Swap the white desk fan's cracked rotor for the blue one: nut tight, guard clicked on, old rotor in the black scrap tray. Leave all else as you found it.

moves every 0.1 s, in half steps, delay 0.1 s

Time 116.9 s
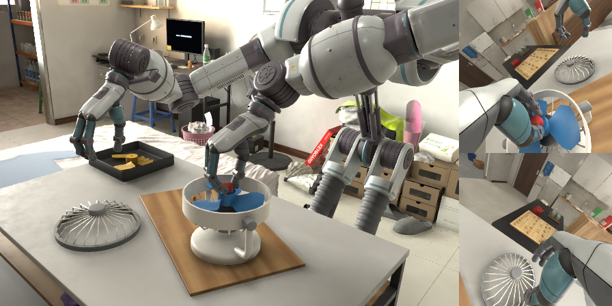C521 R421596504500600500436500423062t521517653i534599655m509599654e456586628 L501601470501600499593500537017t523463653i533426654m508427655e618497432

L503502499504562500500
L503502499503552499500e510470508
L503502499503550499500e487442520
L503502499503548499500
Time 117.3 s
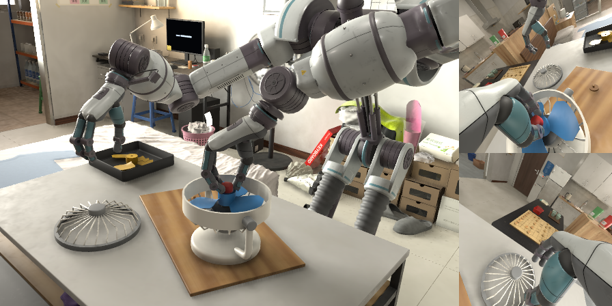C521 R421596504500600500436500423062t521517653i534599655m509599654e456586628 L501601470500600500600500497016t523463653i533425655m508427655e620490434

L501502498500544500500t500468488i498518493m500518491e487474511
L501502498500538500500e511532488
L503502499503538499500e527578472
L502502501503538499500e531594469
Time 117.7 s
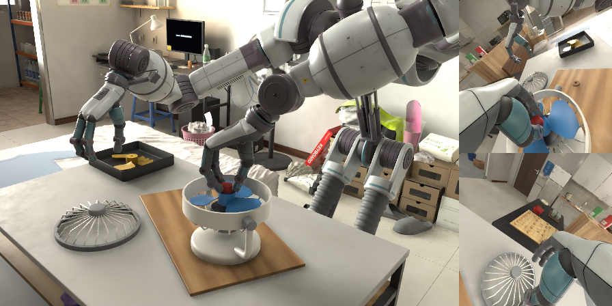C521 R421596504500600500436500423062t521517653i534599655m509599654e456586628 L501601470500600499596500472016t523463653i534426654m509427655e619489434

L502502501503538499500
L504500502501540498500
L502502501501550498500
L501502503501562498500
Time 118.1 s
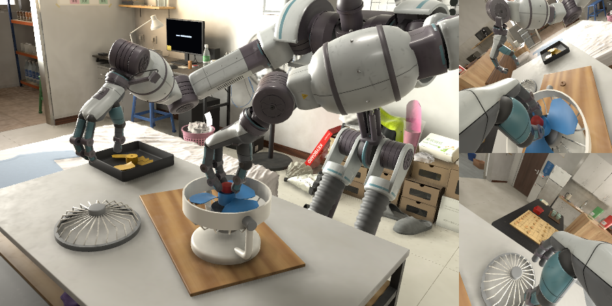C521 R421596504500600500436500423062t521517653i534599655m509599654e456587628 L501601470500600499585500447016t523463653i534426654m509427655e624505429

L502502501503570499500t499471489i497514495m499516492e471566495
L499504502501580498500
L499506502501594498500t498471489e422546510
L499508502501606498500t498473491i497513496m498515493
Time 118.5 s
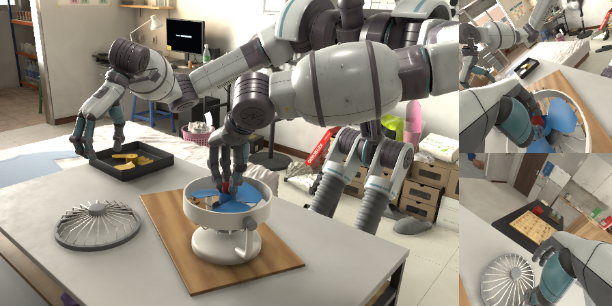C521 R421596504500600500436500423062t521517653i534599655m509599654e457586628 L501601470499600500539500408017t523464653i534426654m510427654e615521429

L500508500499616497500t499469489i497514495m498516492e388524525
L500508500497622496500t499466487i497516494m498517491e376510535
L499508502496624498500e377494542
L498508499496610498500t496466487i498515495m499515492e396482541
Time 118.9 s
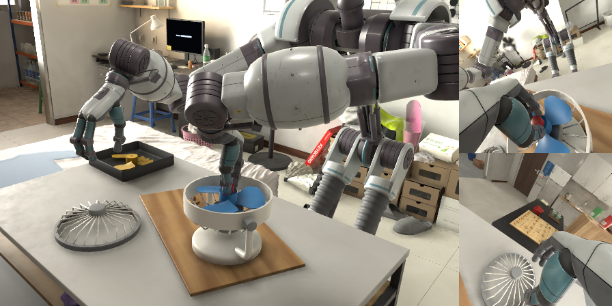C521 R421596504500600500436500423062t521517653i534599655m509599654e456586628 L502602471499600502459501409016t526464653i533426654m509431653e593525434

L498508499496568498500m499513493e434482528
L501508498t490466487m499511494
hold
Lt487467487m500509495
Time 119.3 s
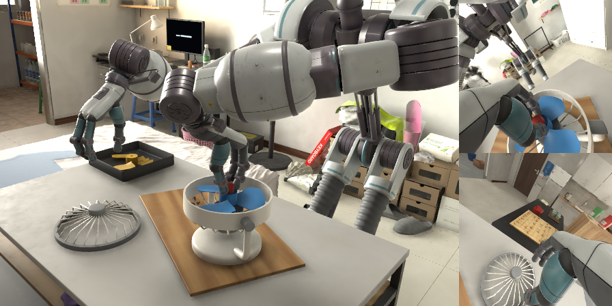C521 R421596504500600500436500423062t521517653i534599655m509599654e456586628 L501601471500600502435502424014t531463653i534425654m508433653e585522438

hold
R498504499 L499506497t495479494i498510497m500506497
R498514492 L499502497t498495499i499502499m500502499
R496524486 L499500497t500501500i499500500m499500500
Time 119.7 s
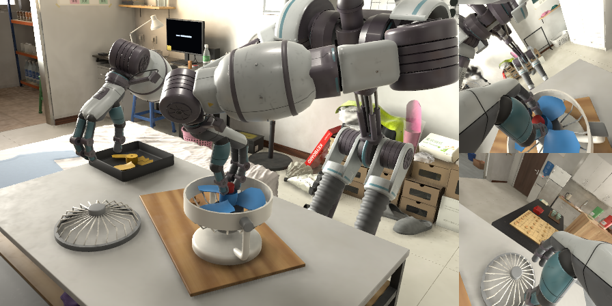C521 R421597504500600500436500423062t521517653i534599655m509599654e457587628 L501602471500600502435501424015t531464653i534424655m508433653e585522438

R495528484 L501498498i500499500m500499500
R495528484500498500500 Lt499501500
R495528484 L501496498t499501500m500499500
R495528484 L502486496t499503500i500497500m500496500
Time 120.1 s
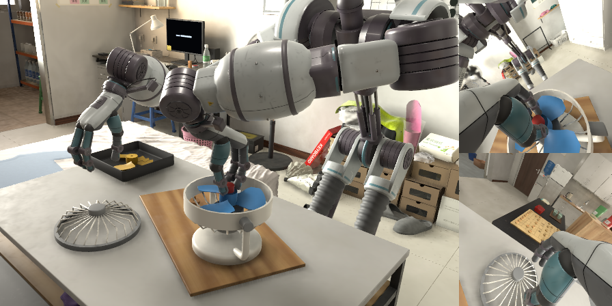C521 R420603500500600500437500422062t521517653i534599655m509599654e458589626 L501601471500600501434501425019t531466653i534422655m508431653e585522438

R495526484 L505454491498498499500t495507499i500493499m500487500e510470499
R497526485500498500500 L513434477498488499500t492509500i499488499m501479500e527460492
R497526485 L526446453497464501500t493510500i499488500m501479501e563470477
R497530485 L542478427500440500500t495508500i500491500m501486501e594492465
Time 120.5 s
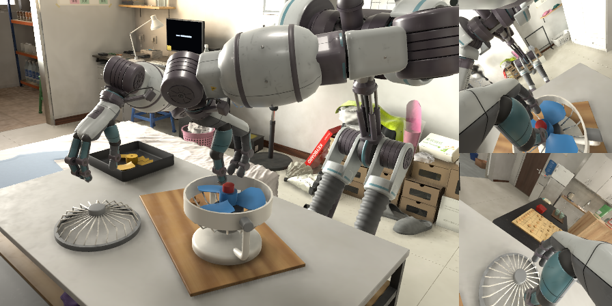C521 R419607498500600500438501422062t521517653i534599655m509599654e459590624 L503592468500600500438500421038t526473653i534413654m508416653e587517437

R496528482 L552494410502428501500t497504500m501495501e612506461
R496524482499498502500 L552496405502426501500t498501500i500498500e619504467
R497528485 L553500408500426500500t499499500e617506473
R496528486 L554498411500428500500e618500480
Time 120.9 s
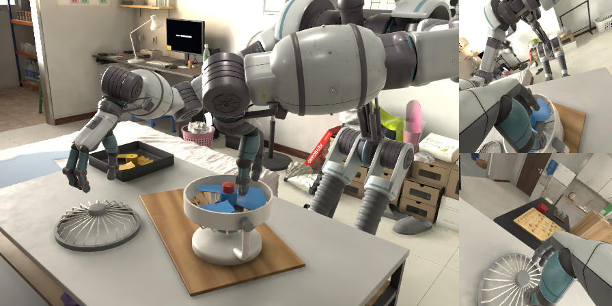C521 R418614494500600500438500421062t521517653i534599655m509599654e460592621 L514590448500600500490500401051t522478653i534407654m509407655e614517429

R496528486500498500500 L554498411500428500500e617498487
R496524486 L553496408499428502500e614500492
R499516490 L553500408499428502500e611502497
L553498408499428502500e608500502
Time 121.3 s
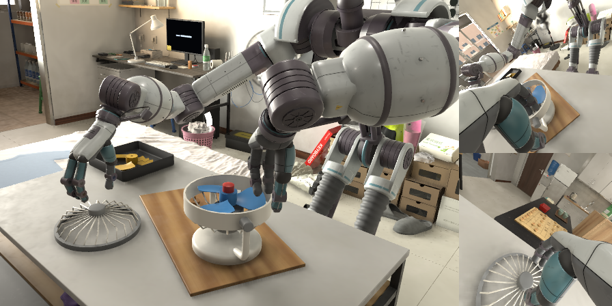C521 R417619491500600500439500421062t521517653i534599655m509599654e461594619 L525590430501600500540500408050t522477653i533407654m509407655e637517427

L552496410500428500500e601498507
L546498420500436500500e588500510
L529500452499462502500e555498507
hold
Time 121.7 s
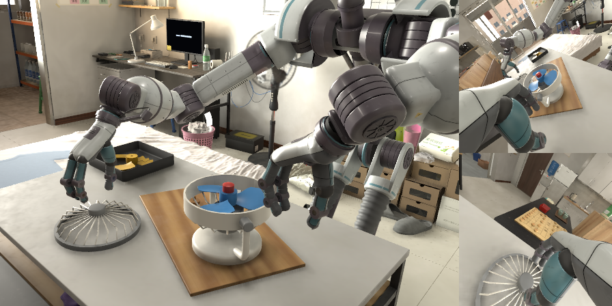C521 R418619491500600500439500421062t521517653i534599655m509599654e461594619 L534590414500600501574500433050t522477653i533407654m509407655e653517429

hold
L496502503500500500500
hold
hold
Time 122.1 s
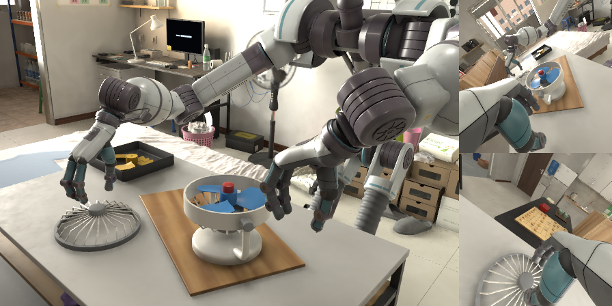C521 R417618491500600500439500421062t521517653i534599655m509599654e461594619 L534590414500600500574500433050t522477653i533407654m509407655e654517429

hold
R501498498 L501500498
R501498498 L501500498
hold
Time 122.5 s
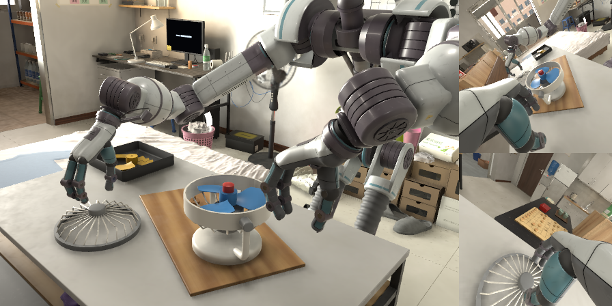C521 R417618491500600500439500421062t521517653i534599655m509599654e461594619 L534590414500600500574500433050t522477653i533407654m509407655e654517429

hold
R499520502t500505500i500496500m500497500
R496540503i500498500m500498500
R496552503t501517498i499493499m500493499 L500500500
R498544499t500502500i500498500m500498500
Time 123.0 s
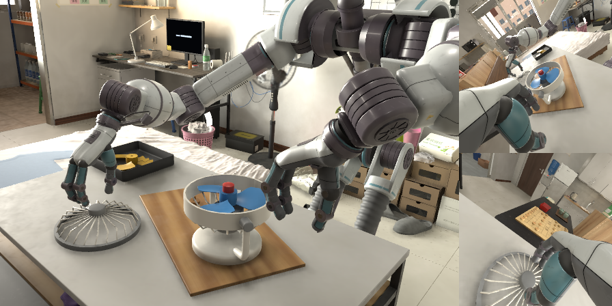C521 R417623491500600500439500421056t522521653i534597655m509597654e462596620 L534590414500600500574500433050t522477653i533407654m509407655e654517429

R500534500t500506500i500496500m500496500
R502524501t499494501i501501501m500500501
R500512500
Ri500501500m500501500
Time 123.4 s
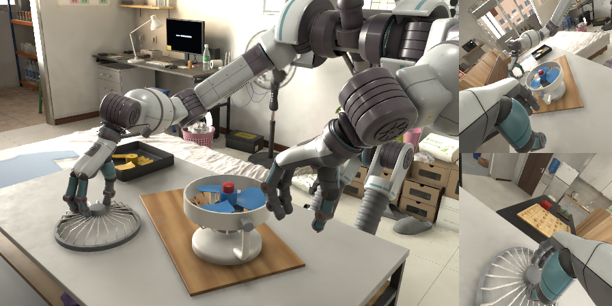C521 R417630492500600500439500421048t522525653i534594655m509593654e464598620 L534589414500600500574500433050t522477653i533407654m509407655e654517429

hold
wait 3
Rt500504500i500496500m500497500
Rt500506500i500495500m500495500
Ri500495500
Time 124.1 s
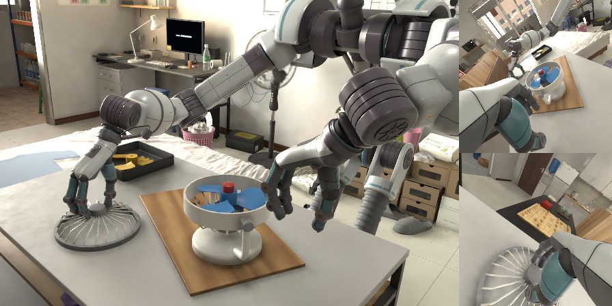C521 R417630491500600500439500421048t521524653i534592655m509593654e464598620 L534589414500600500574500433050t522477653i533407654m509407655e654517429

Rt500505500i500495500m500495500
Rt500504500i500495500m500495500
Rt500504500i500495500m500495500
Rt500501500i500499500m500495500
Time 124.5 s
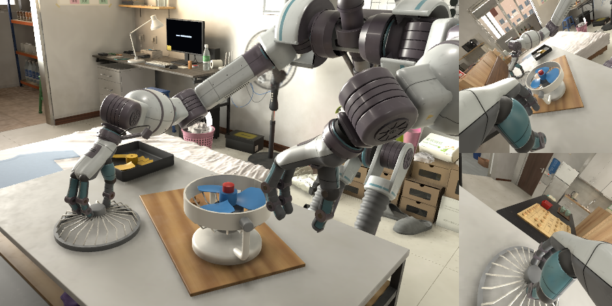C521 R417630491500600500439500421038t521528654i534587655m509586654e464598620 L534589414500600500574500433050t522477653i533407654m509407655e654517429

Rt500500499m500495500
Rt501507498i500496499m500498499
Rt502523495i499489498m500492497
Rt503536489i498483495m499487494
Rm499486495
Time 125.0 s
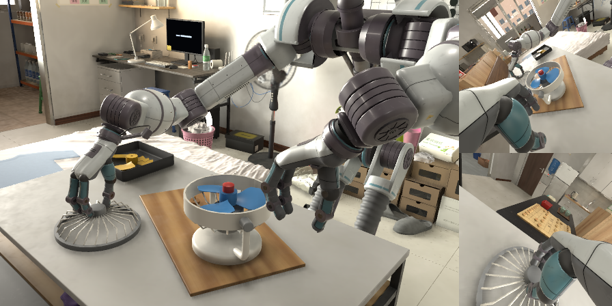C521 R417630491500600500439500421034t521530653i534585655m509584654e464598620 L534589414500600500574500433050t522477653i533407654m509407655e654517429

Rt503534489i498481495m499485494
Rm499484494
R500478500t504534489
R500438500t504535488i497481494
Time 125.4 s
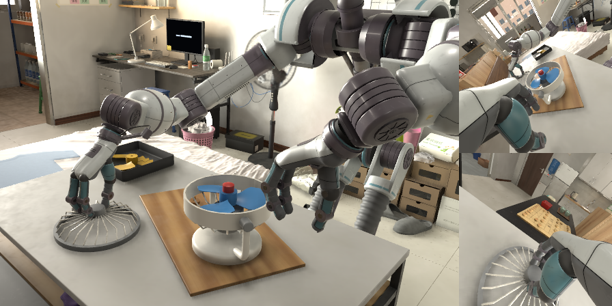C521 R417630491500600500439500421032t521532653i534585655m508583654e464598620 L534589414500600500574500433050t522477653i533407654m509407655e654517429

R505402498t505537487i497480494m500483494
R516394495500498500500
R532402492500496500500
R547408489501492498500
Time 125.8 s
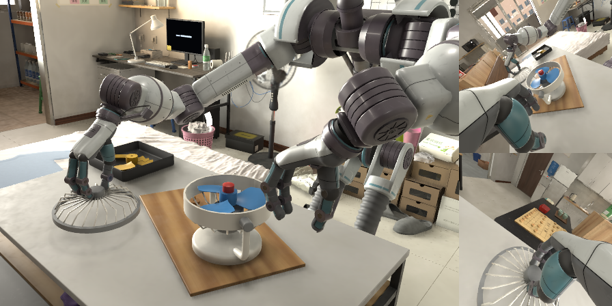C521 R419611491500600500440499420032t521532653i534584655m509583654e460592618 L534589414500600500574500433050t522477653i533407654m509407655e654517429

R558412486501490498500
R563414485502490501500e485470473
R567418482500490500500e484470471
R569420483501490498500
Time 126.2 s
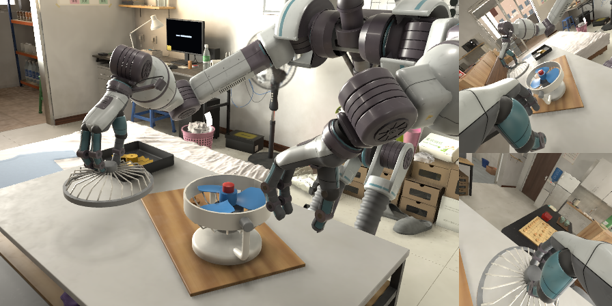C521 R431594488499600500445499417032t521532653i534584655m509583654e457586613 L534590414500600500574500433050t522477653i533407654m509407655e654516429

R574432481501488498500
R582444479501486498500
R590464477501486498500
R599480474500484500500
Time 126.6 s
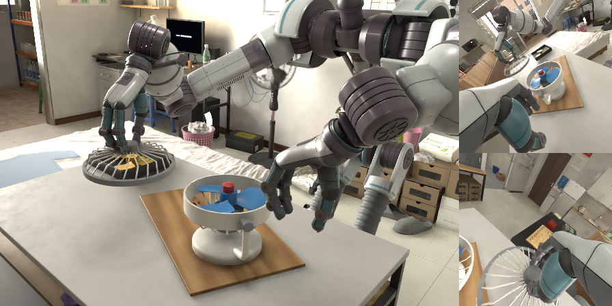C521 R446581484500600500452500412032t521532653i534584655m509583654e456584605 L534589414500600500574500433050t522477653i533407654m509407655e654517429

R603488474500484500500
R605492475501484498500
R603490474501484498500
R604490473500484500500
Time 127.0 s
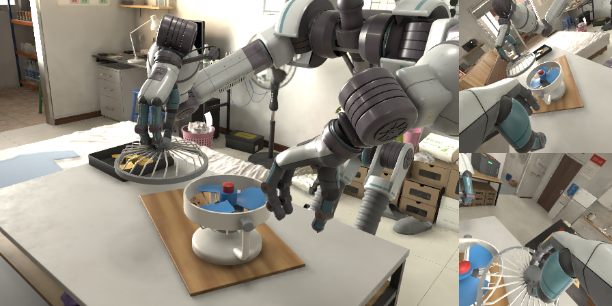C521 R467578479500600500462500407032t521532653i534584655m509583654e459585597 L534590414500600500574500433050t522477653i533407654m509407655e654517429

R606490474500484500500
R605492475501484498500
R605492475501484498500
R603492474501484498500
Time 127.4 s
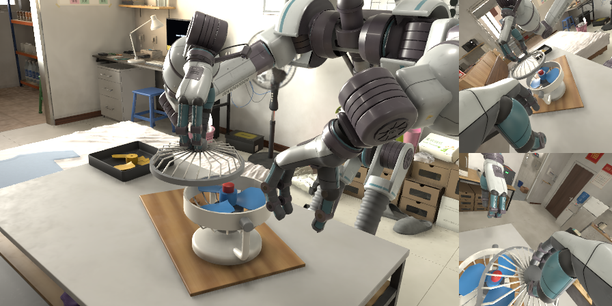C521 R486577474500600500472500404032t521532653i534584655m509583654e462586589 L534589414500600500574500433050t522477653i533407654m509407655e654517429

R582492479500486500500e517496457
R542496489
hold
hold
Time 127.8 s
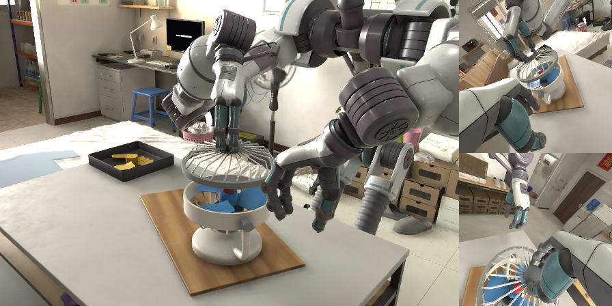C521 R502575470499600500480500402032t521532653i534584655m509583654e466586580 L534589414500600500574500433050t522477653i533407654m509407655e654516429

R497500501499500497500
R497514501
R495538504498500499500
R493558505498500499500
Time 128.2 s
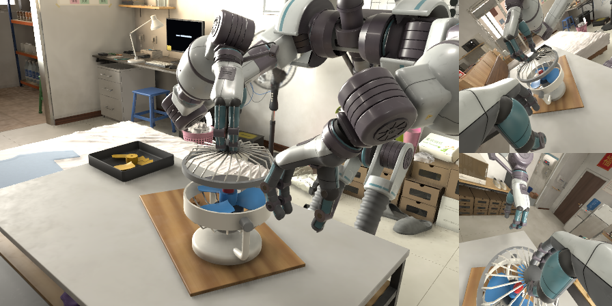C521 R501577470500600500480500402032t521532653i534584655m509583654e466588582 L534589414500600500574500433050t522477653i533407654m509407655e654516429

R493564505
R496554503498500499500
R499540502
R500526500
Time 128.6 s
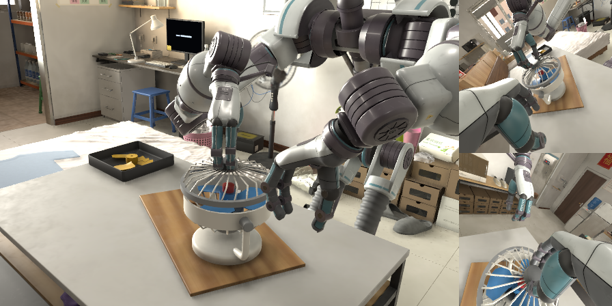C521 R500589471501600499480499402032t521532653i534584655m509583654e468595588 L534589414500600500574500433050t522477653i533407654m509407655e654517429

R500520500
R500514500
R500508500
hold
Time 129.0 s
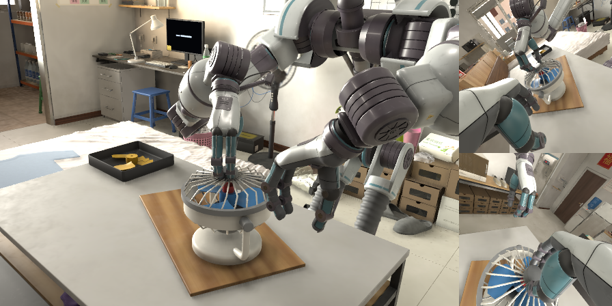C521 R501592471501600499480499402032t522532653i535585655m509583654e468596589 L534589414500600500574500433050t522477653i533407654m509407655e654516429

hold
R497512501
R497518501
R497526501
R497532501t505537487i496479493m499483493
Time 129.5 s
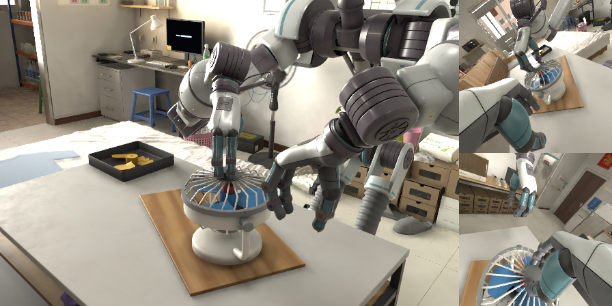C521 R501592471501600498480499402032t522532653i535585655m509583654e468596590 L535589414500600500574500433050t522477653i533407654m509407655e654516429

R497534501t504538487i497480494
R496536500
R496530500
R496524500
R496512500
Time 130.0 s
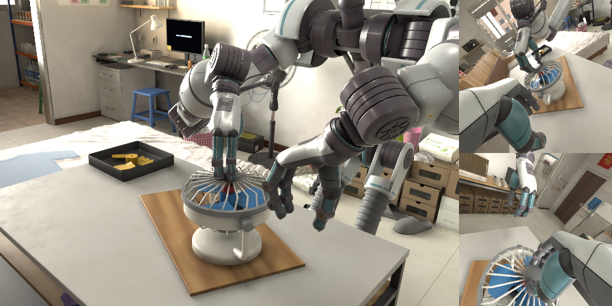C521 R501593471501600499480499402032t522532653i535585655m509583654e469596589 L535589415500600500574500433050t522477653i533407654m509407655e654517429

R496500500
R497496501
R497492501
hold
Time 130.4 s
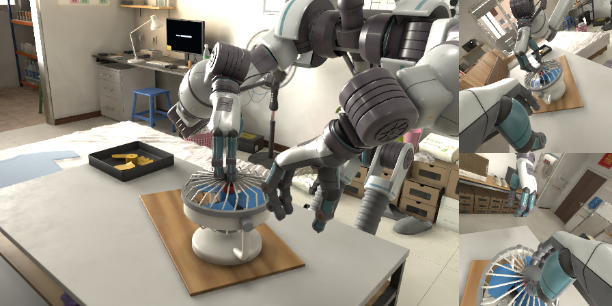C521 R501593471501600499480499402032t522532653i535585655m509583654e468596589 L534590414500600500574500433050t522477653i533407654m509407655e654517429

hold
R497496501t502529491i497485496m499487495
R497500501t501510498i499495499m500495499
Rt500499500i500501500m500501500
hold
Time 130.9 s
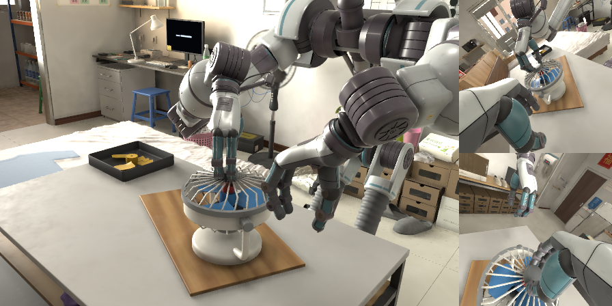C521 R501593471501600499480499402033t522531653i535586655m509584655e469596589 L534589414500600500574500433050t522477653i533407654m509407655e654516429

Rt500499500
R497492501i500501500m500501500
R498456504t500498500i500502500m500503500
R496420511t499493500i499506500m500507500
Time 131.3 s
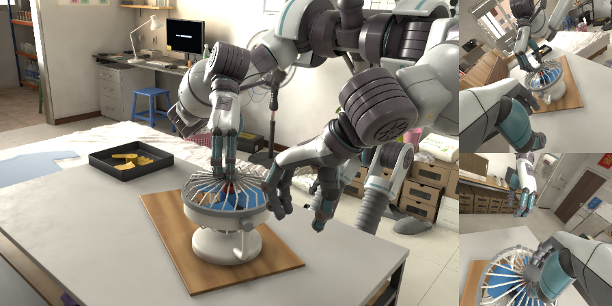C521 R500590471501600499480499402037t522529653i535588655m509586654e468595588 L534590414500600500574500433050t522477653i533407654m509407655e654517429

R488422539500506500500t499491500i499509499m500509500e472462501
R479452568500512500500t499490500i499510500m500511500
R467478594502516501500t500490500i499510500m500511500
R463488605503518499500t500491500i499508500m500509500
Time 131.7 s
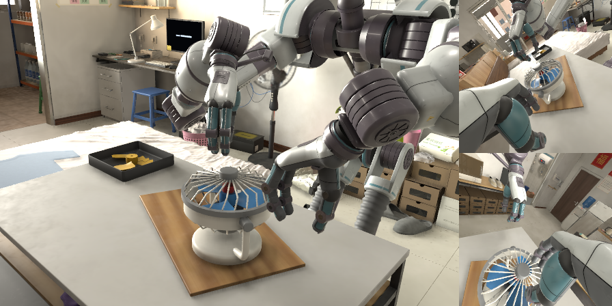C521 R497578483500600498474498404060t521519653i534599655m509598655e463590594 L534590414500600500574501433050t522477653i533407654m509407655e654517429

R462494611503518499500i500504500
R464498611503518499500
R464496611502518501500e473476615
R464498611503518499500e466454628
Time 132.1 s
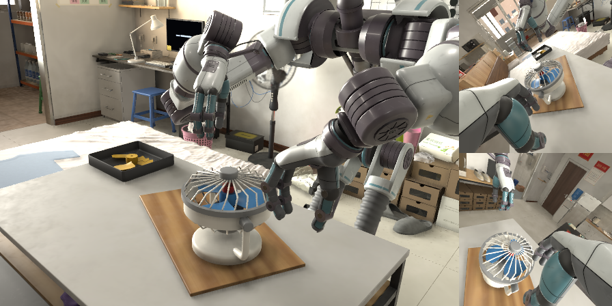C521 R489577505500600498462499408070t521513653i534603655m509603654e458589615 L534590414500600500574500433050t522477653i533407654m509407655e654517429

R462496611503518499500e474454630
R466498604503516499500
R477496567503510499500
R492498527503504499500
